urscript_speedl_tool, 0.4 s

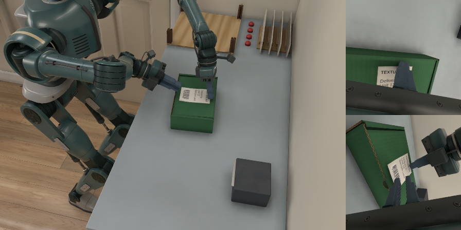R 16 885 992, 89 44 -14, 43 -90 -7, 12. L 142 907 966, 13 92 -36, -21 -33 -92, 0. Base. Camera 995, 0 72 69, 100 0 0

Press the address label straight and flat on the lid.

speedl(in_tool([0.000, 0.043, 0.121, 0.21, -0.02, 0.00]), a=5) # right
rq_move(227) # right
speedl(in_tool([0.000, 0.000, 0.000, 0.00, 0.00, 0.00]), a=5) # left
rq_move(255) # left
set_base([0.000, 0.000, 0.000])
